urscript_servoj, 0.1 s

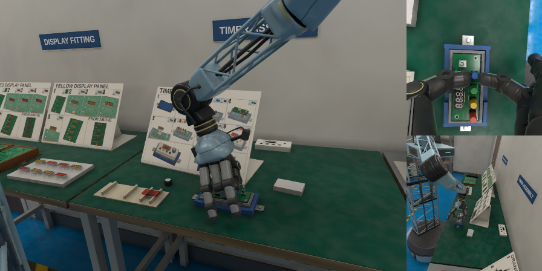R joints 27 103 39 118 44 -79 74, 456 62 826, 21 -35 -91, -79 -61 6, 11, tips 0 -17 157, 30 95 176, 0 16 160, -30 94 176. Torso joints 871. Base. Camera 86 -453 1216, 46 82 -34, 86 -50 -5
servoj([0.4668, 1.8016, 0.6750, 2.0529, 0.7627, -1.3804, 1.2917])
rq_move(237)
set_thumb([0.000, -0.017, 0.157])
set_index([0.030, 0.095, 0.176])
set_middle([0.000, 0.016, 0.160])
set_ring([-0.030, 0.094, 0.176])
set_torso([0.871])
set_base([0.000, 0.000, 0.0000])

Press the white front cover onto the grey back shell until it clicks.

servoj([0.4707, 1.7767, 0.6796, 2.0772, 0.7687, -1.3803, 1.2798])
rq_move(226)
set_thumb([0.000, -0.022, 0.157])
set_index([0.030, 0.111, 0.167])
set_middle([0.000, 0.020, 0.160])
set_ring([-0.030, 0.110, 0.167])
set_base([0.000, 0.000, -0.0001])
